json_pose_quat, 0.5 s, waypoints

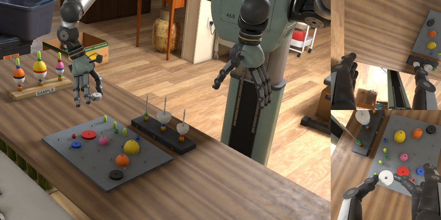R 508 -368 146, -10 48 -87, 98 21 0, 30, tips 0 -24 145, 23 87 141, 0 23 146, -23 88 140. L 527 189 346, 0 0 -100, 0 -100 0, 126, tips 0 76 145, 23 -74 147, 0 -74 147, -23 -74 147. Base. Camera 1560 603 844, -75 -47 -46, -57 82 8
{"right": {"position": [0.508, -0.368, 0.146], "rotation": [0.195, -0.609, -0.752, -0.160], "gripper": 0.030, "thumb": [0.000, -0.024, 0.145], "index": [0.023, 0.087, 0.141], "middle": [0.000, 0.023, 0.146], "ring": [-0.023, 0.088, 0.140]}, "left": {"position": [0.527, 0.189, 0.346], "rotation": [0.000, -1.000, 0.000, 0.001], "gripper": 0.126, "thumb": [0.000, 0.076, 0.145], "index": [0.023, -0.074, 0.147], "middle": [0.000, -0.074, 0.147], "ring": [-0.023, -0.074, 0.147]}, "base": [0.000, 0.000, 0.000]}

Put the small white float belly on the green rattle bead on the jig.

{"right": {"position": [0.429, -0.306, 0.188], "rotation": [0.214, -0.540, -0.801, -0.142], "gripper": 0.016, "thumb": [0.000, -0.020, 0.144], "index": [0.023, 0.088, 0.140], "middle": [0.000, 0.017, 0.145]}, "base": [0.000, 0.000, 0.001]}
